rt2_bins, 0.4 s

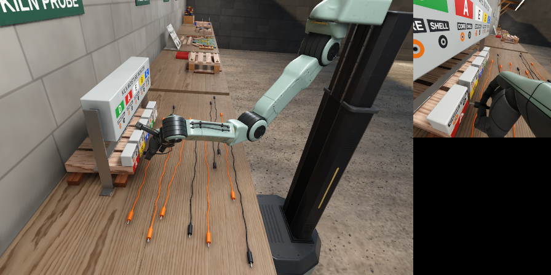R 732 221 75, 47 0 -88, -5 -100 -3, 0, tips 22 42 128, 25 68 131, 8 54 76, -14 52 67. Base. Camera 535 939 622, -3 -85 -53, -100 0 6

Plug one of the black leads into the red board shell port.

0 130 128 126 128 128 127 255 127 125 130 127 131 130 128 128 128 128 128 128 128 128 128
